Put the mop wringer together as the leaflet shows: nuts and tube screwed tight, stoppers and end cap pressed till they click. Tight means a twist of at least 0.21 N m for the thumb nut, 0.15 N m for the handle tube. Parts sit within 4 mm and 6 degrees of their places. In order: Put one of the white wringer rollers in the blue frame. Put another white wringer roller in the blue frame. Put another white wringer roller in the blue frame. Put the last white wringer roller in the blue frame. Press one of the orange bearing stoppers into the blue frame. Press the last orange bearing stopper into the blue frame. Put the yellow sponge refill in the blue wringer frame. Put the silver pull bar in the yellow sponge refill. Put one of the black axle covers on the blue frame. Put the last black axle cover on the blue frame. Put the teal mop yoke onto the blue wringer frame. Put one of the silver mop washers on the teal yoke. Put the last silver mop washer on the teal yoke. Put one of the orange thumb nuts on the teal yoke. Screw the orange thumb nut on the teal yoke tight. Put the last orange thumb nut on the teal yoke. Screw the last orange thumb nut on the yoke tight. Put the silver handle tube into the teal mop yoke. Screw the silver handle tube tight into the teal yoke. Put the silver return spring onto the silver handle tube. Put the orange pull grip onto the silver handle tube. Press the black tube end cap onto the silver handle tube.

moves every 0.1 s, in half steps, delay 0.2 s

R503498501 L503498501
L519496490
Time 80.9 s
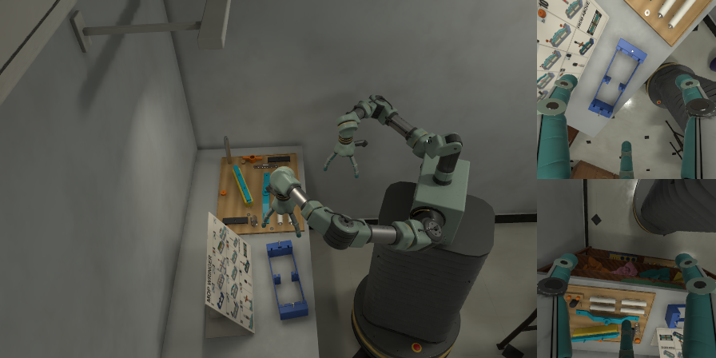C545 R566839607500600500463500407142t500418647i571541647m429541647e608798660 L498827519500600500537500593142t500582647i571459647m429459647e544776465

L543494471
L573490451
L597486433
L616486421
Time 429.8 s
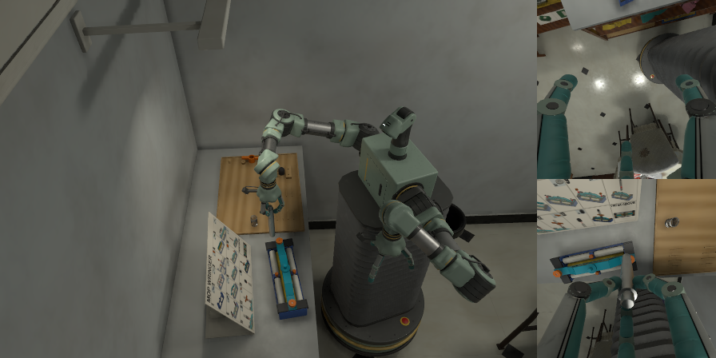C545 R485826530500600500538500593019t500484646i516509646m484509646e499769600 L579801453500600500470500595142t500582647i571459647m429459647e631772416

R536486431498380501500
R534486432498384501500
R533486435497390499500e518494430
R531486439500396500500e521496433
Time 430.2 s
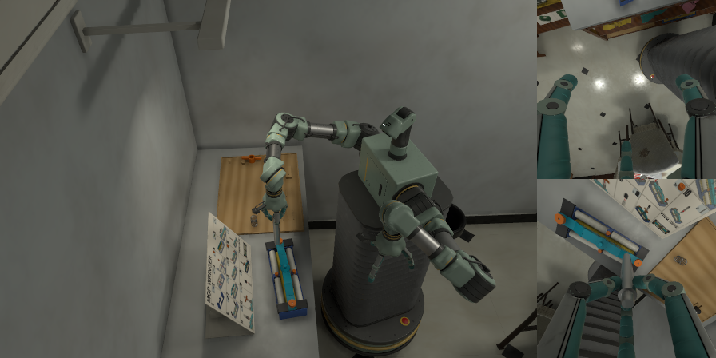C545 R491824518500600500468500595019t500484646i516509646m484509646e502765588 L579801453500600500470500595142t500582647i571459647m429459647e631772416

R530488444500406500500
R526490449500414500500
R523496456498426501500
R522500461498438501500
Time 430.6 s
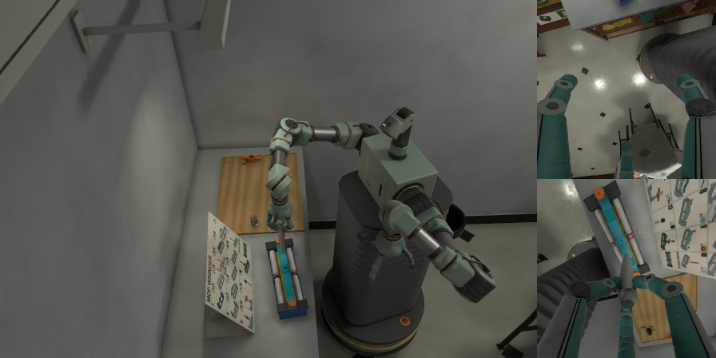C545 R496822508500600500422500562019t500484646i516509646m484509646e506764578 L579801453500600500470500595142t500582647i571459647m429459647e631772416

R517508472500460500500
R513512480500478500500
R508512490
hold
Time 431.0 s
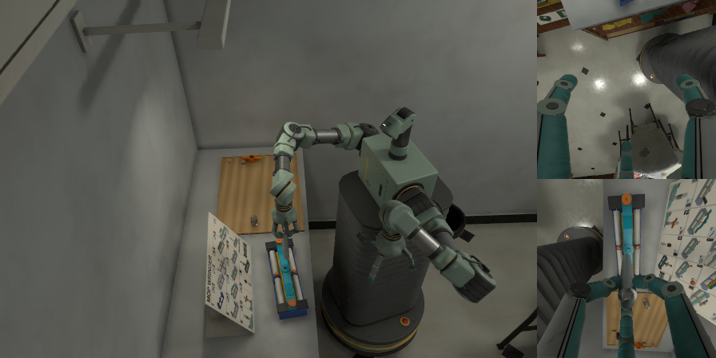C545 R498823501500600500408500538019t500484646i516509646m484509646e508764572 L579801453500600500470500595142t500582647i571459647m429459647e631772416

hold
hold
hold
hold
Ri483492491
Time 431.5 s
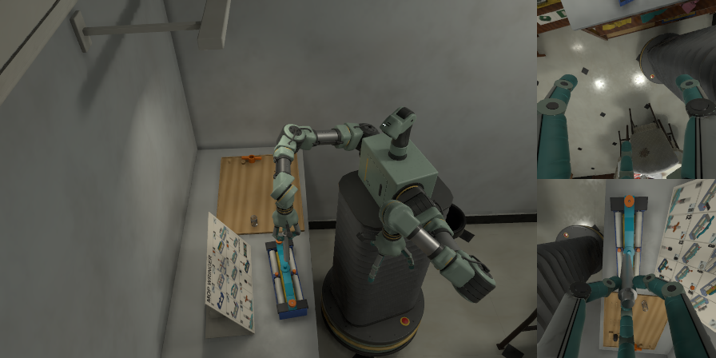C545 R499824501500600500407500537019t500484646i516509646m484509646e508765571 L579801453500600500470500595142t500582647i571459647m429459647e631772416

hold
hold
R493508500
R488518496501500502500
R488526496
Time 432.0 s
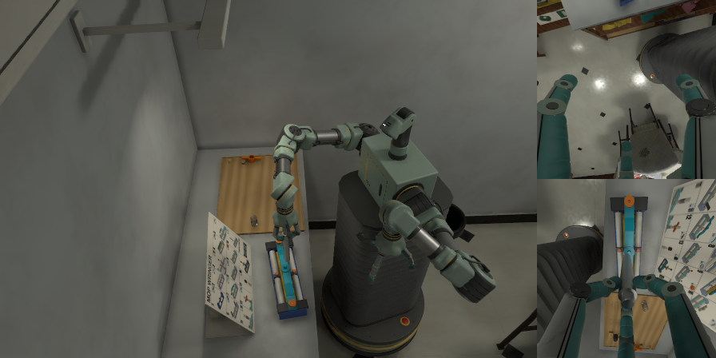C545 R499824501500600500407500537019t500484646i516510646m484509646e508765571 L579801453500600500470500595142t500582647i571459647m429459647e631772416

R493526497
R498526501
R502526503
R502522503
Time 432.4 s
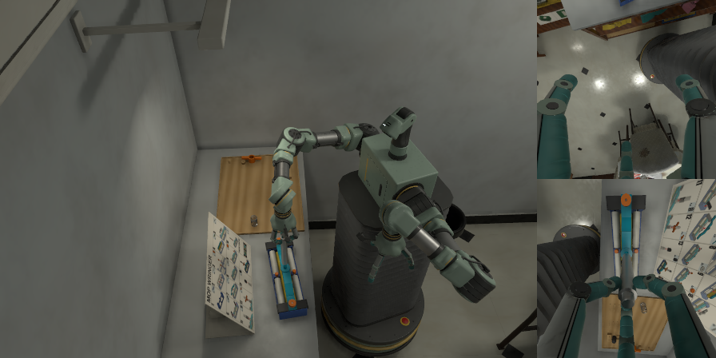C545 R497829500499600501407499537019t500484646i516510646m484509646e508767570 L579801452500600500470500595142t500582647i571459647m429459647e631772416

R502518503
R502514503
R502512503
R502510503
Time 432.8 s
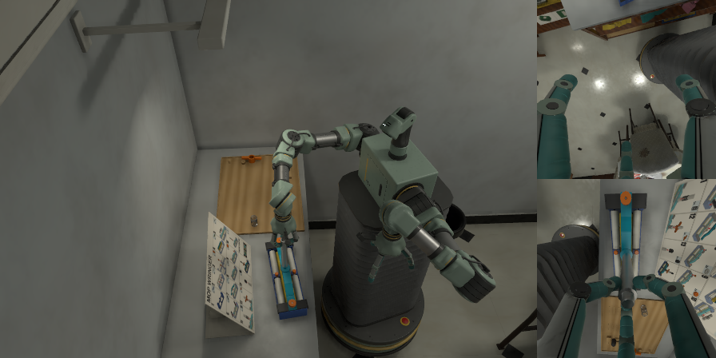C545 R497833500499600501407499537019t500484646i516510646m484509646e507770570 L579801453500600500470500595142t500582647i571459647m429459647e631772416

R502508503
hold
hold
R501500504500546500500
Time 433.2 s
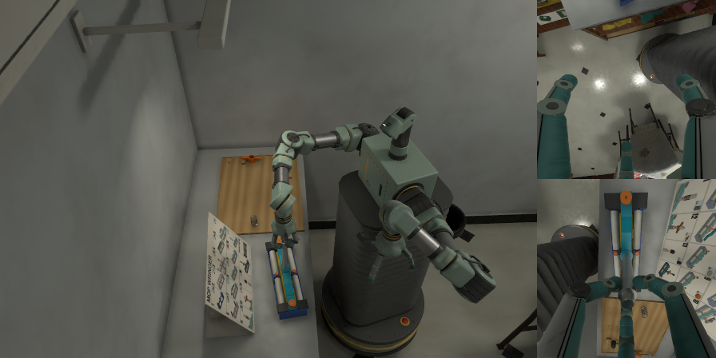C545 R497835499499600500407499537019t500484646i516510646m484509646e506772570 L579801453500600500470500595142t500582647i571459647m429459647e631772416

R501500504500594500500m517493491
R501500504500628500500
R501500504498640501500
R501500504498642501500e494524499
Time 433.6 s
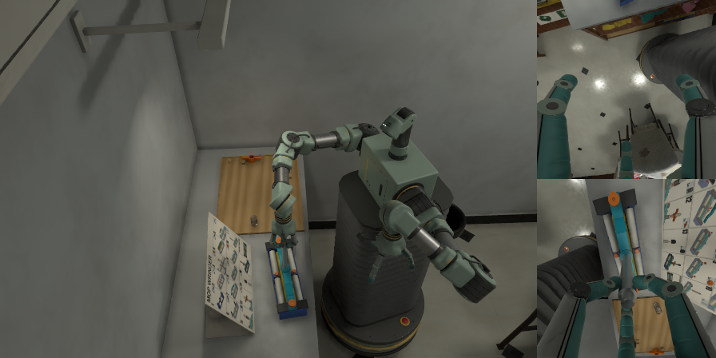C545 R497835499499600501429499571019t500484646i516509646m485510646e506772569 L579801452500600500470500595142t500582647i571459647m429459647e631772416

R502500506498644501500
R502500506500644500500m515491492
R502500506500644500500
R502500506500642500500
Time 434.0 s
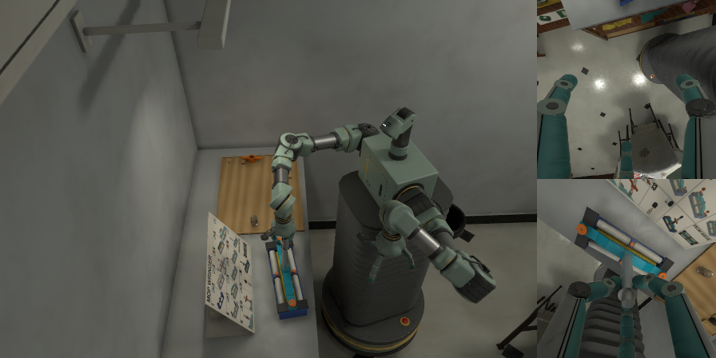C545 R497835499499600500494500600019t500483646i516509646m485510646e505775570 L579801452500600500470500595142t500582647i571459647m429459647e631772416

R503500505498642501500
R503500505498644501500
R503500505498644501500
R503500505500644500500e498528489
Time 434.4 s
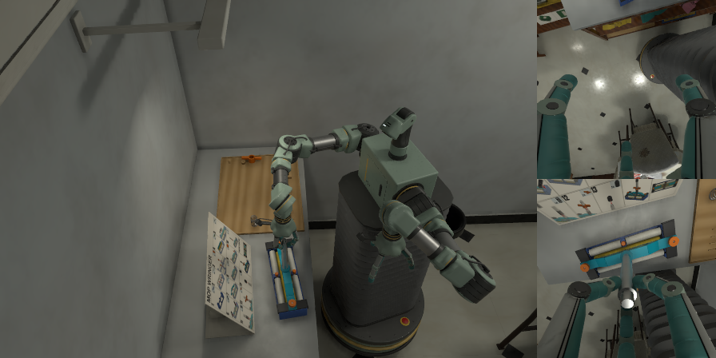C545 R496835499499600500577501564019t500483646i516509646m485509646e504778570 L579801453500600500470500595142t500582647i571459647m429459647e631772416

R503500505499642498500
R505500504499642498500
R503500505500642500500
R505500504500642500500
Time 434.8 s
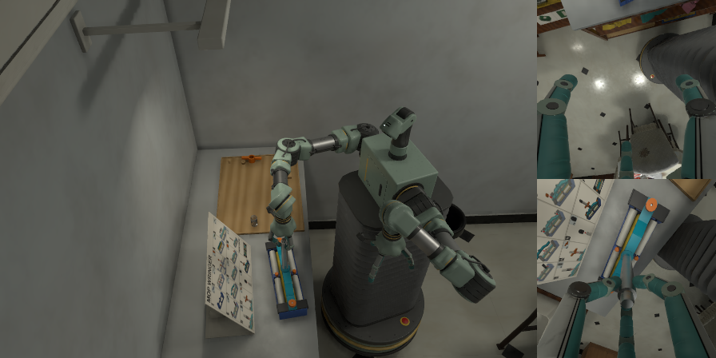C545 R496835500499600500599501486019t500483646i516509646m485509646e503782570 L579801453500600500470500595142t500582647i571459647m429459647e631772416

R505500504500642500500
R504500502498642501500
R504500502498644501500
R504500502500644500500e502534492
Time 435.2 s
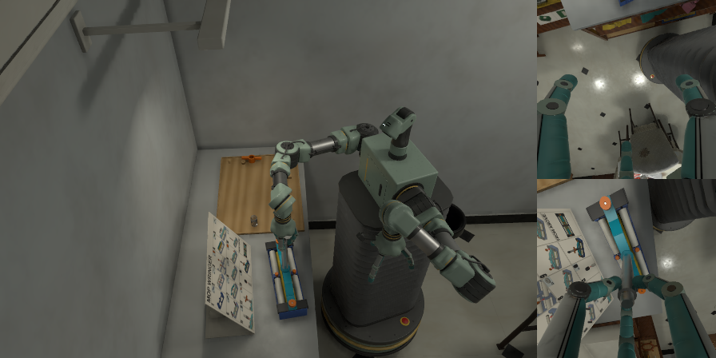C545 R496835500499600500565501424019t500483646i516509646m484509646e503784570 L579801453500600500470500595142t500582647i571459647m429459647e631772416

R504500502500642500500
R504500502500642500500
R504498502498634501500
R502498503498596501500
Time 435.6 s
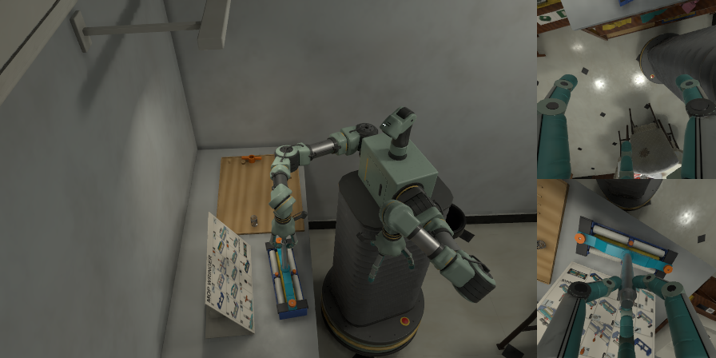C545 R497835500499600501477501403019t500483646i516509646m484509646e503790568 L579801453500600500470500595142t500582647i571459647m429459647e631772416

R502498503498552501500
hold
hold
hold
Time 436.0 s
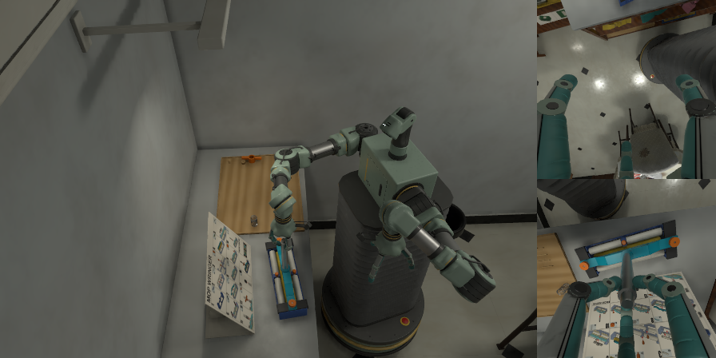C545 R497835500499600500439500420019t500483646i516509646m484509646e503792568 L579801453500600500470500595142t500582647i571459647m429459647e631772416

hold
R501498502500492500500t500506497i491497496m508496496
R501498502500480500500t500501500i499500500m501500500
R502498503500448500500t500498500i501501500m499501500
R502498503500416500500t500497500i502501500m498502500
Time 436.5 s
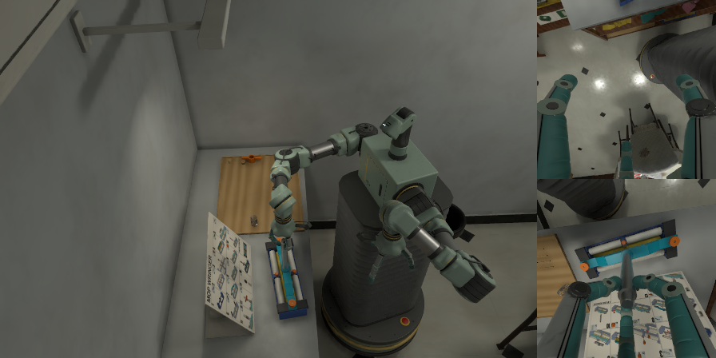C545 R497835500499600500442500419021t500483646i516510646m484509646e503792568 L579801453500600500470500595142t500582647i571459647m429459647e631772416

R501498502502386499500t500496500i504501500m498502500
R501496502502370499500t500492500i507503500m494504500
R502496503500362500500i505503500m495503500
R502496503500360500500e502480503
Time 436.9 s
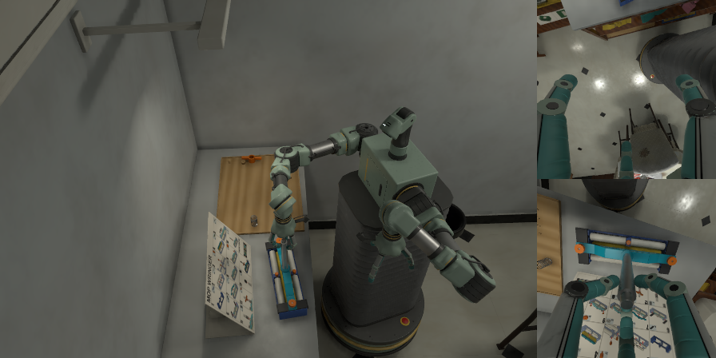C545 R497836500499600501496501400030t500478646i520512646m480512646e503788569 L579801453500600500470500595142t500582647i571459647m429459647e631772416

R502496503500358500500t500498500i502501500
R502496503502358499500
R502496503502358499500
R502498503502358499500
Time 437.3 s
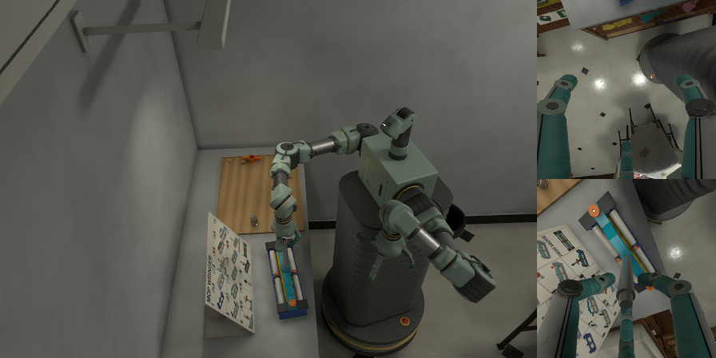C545 R497835500499600501571501429038t500473646i524514646m477514646e503784569 L579801453500600500470500595142t500582647i571459647m429459647e631772416

R501498502500358500500
R502498503500358500500
R502496503499358498500
R501496504502358499500e505488497
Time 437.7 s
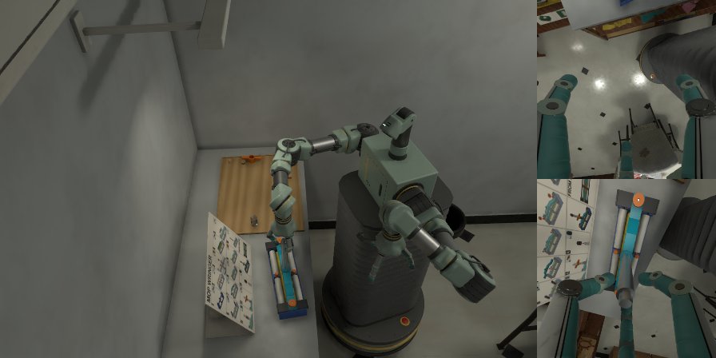C545 R497836500499600501600501494039t500473646i524514646m477514646e504781570 L579801453500600500470500595142t500582647i571459647m429459647e631772416

R501496504500358500500
R502498503500358500500
R502498503500358500500
R502498503502358499500
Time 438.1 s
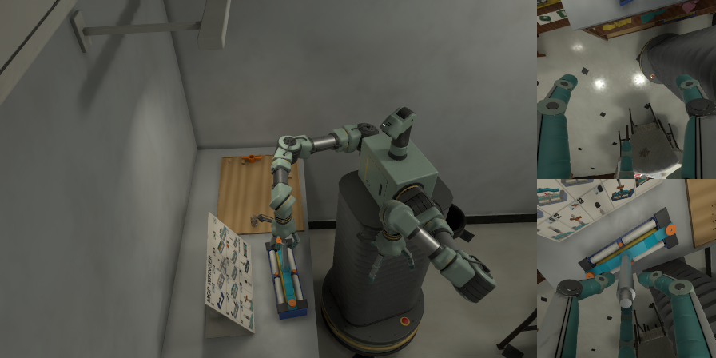C545 R497835500499600501572500570039t500473646i524514646m477514646e504778570 L579801453500600500470500595142t500582647i571459647m429459647e631772416

R502496503500358500500
R502496503500358500500
R502498503500358500500
R501498502502358499500
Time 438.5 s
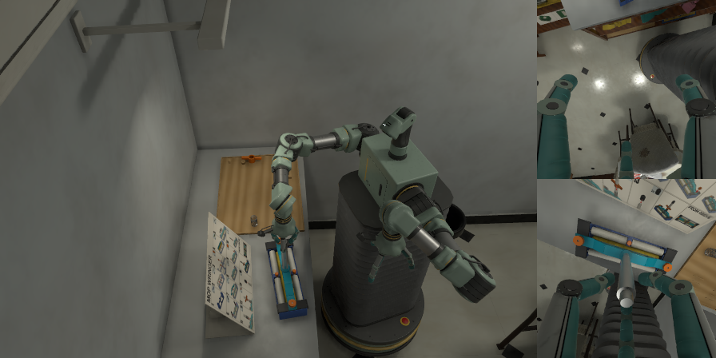C545 R497835500499600500497500600039t500473646i524514646m477514646e505775570 L579801453500600500470500595142t500582647i571459647m429459647e631772416

R501498502502358499500
R502498503502358499500t500504500i497498500m503498500e504498495
R502496503500358500500t500511500i491495500m509494500
R502496503500366500500i490495500
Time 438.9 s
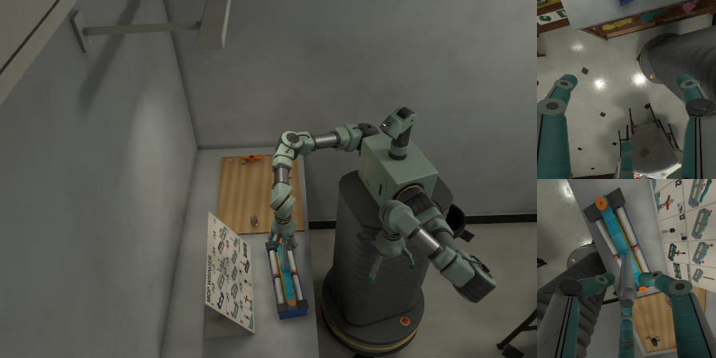C545 R497835500499600501424499565039t500473646i524514646m477514646e506772569 L579801453500600500470500595142t500582647i571459647m429459647e631772416

R501496504500404500500t500502499i497498499m504498499
R502498503500448500500t500505498i493496497m507496497
R502498503t500508496i490493494m511495494
hold
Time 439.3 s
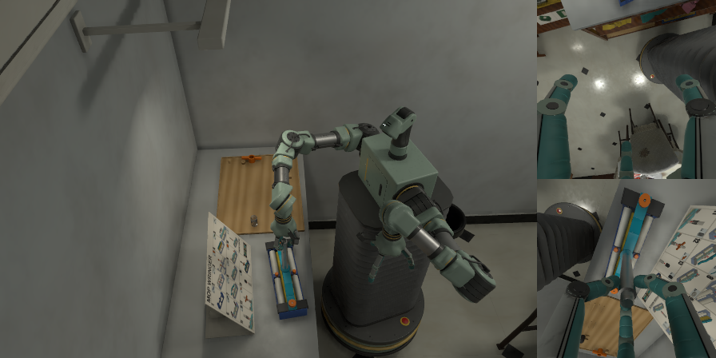C545 R497835500499600500400499499022t500481646i517511646m484509646e506771570 L579801453500600500470500595142t500582647i571459647m429459647e631772416

hold
Ri491494496
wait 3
R502494503
hold
hold
R502496503500548500500
R502496503500598500500
R502498503498636501500
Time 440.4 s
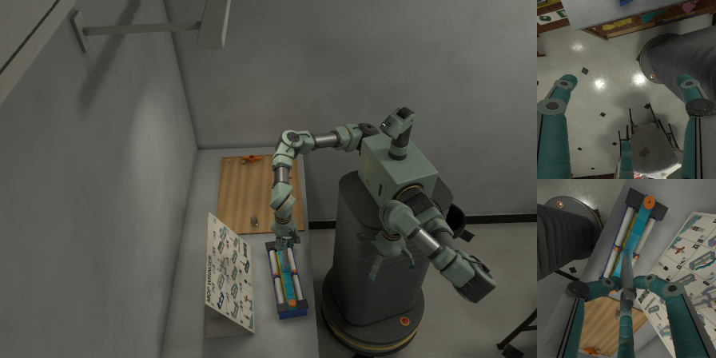C545 R497835500499600500400499498020t500482646i516510646m484508646e506771570 L579801453500600500470500595142t500582647i571459647m429459647e631772416

R502498503498648501500
R502498503498652501500
R502498503500652500500e497522495
R502498503498652501500
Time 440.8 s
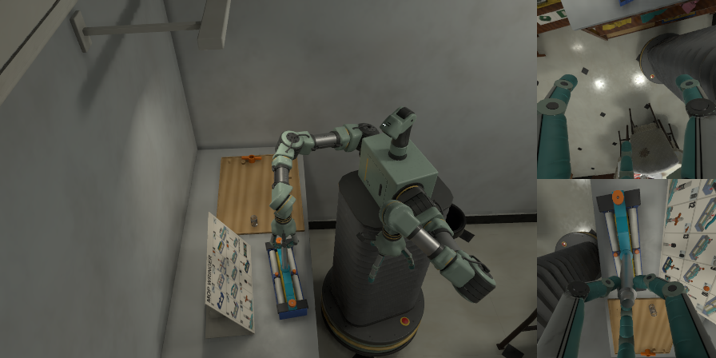C545 R497836500499600500426499567020t500482646i517510646m485509646e506772570 L579801453500600500470500595142t500582647i571459647m429459647e631772416

R502498503498652501500
R502496503498654501500
R503498505500654500500
R502498506500654500500i489496495m508495496
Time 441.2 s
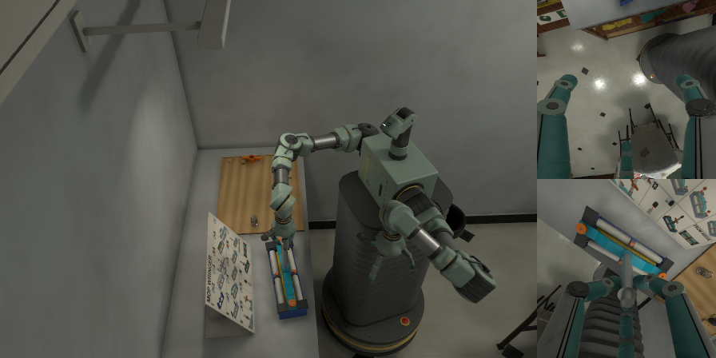C545 R497836499499600500505500600020t500482646i517509646m485509645e505776570 L579801453500600500470500595142t500582647i571459647m429459647e631772416

R502498506498652501500
R503498505498652501500e496528493
R503498505498652501500
R503496505500652500500
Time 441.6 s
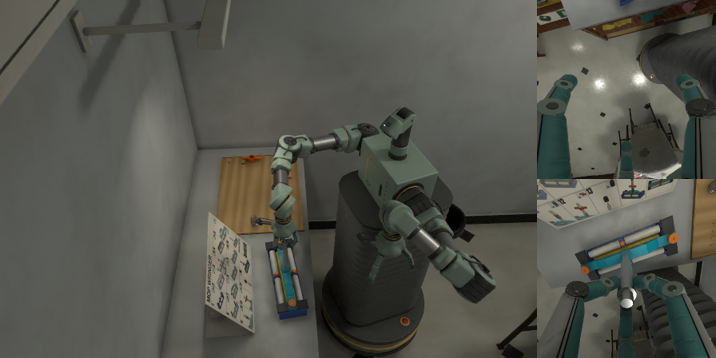C545 R497836500499600501574500567020t500482646i516510646m484508645e504777570 L579801452500600500470500595142t500582647i571459647m429459647e631772416

R503498505500652500500
R503498505500652500500
R503498505498652501500
R503498505498654501500
